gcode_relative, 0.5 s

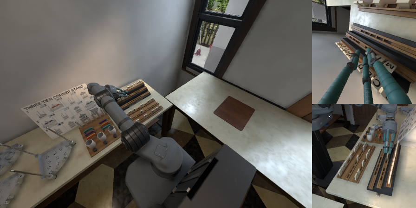R 742 -132 126, 8 -73 -68, -82 34 -46, 26. Base. Camera 0 117 824, 49 -42 -76, -65 -76 0

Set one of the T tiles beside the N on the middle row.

G91 G1 X-98.0 Y17.0 Z-22.0 A0.5 B4.6 C-1.2 S25.7
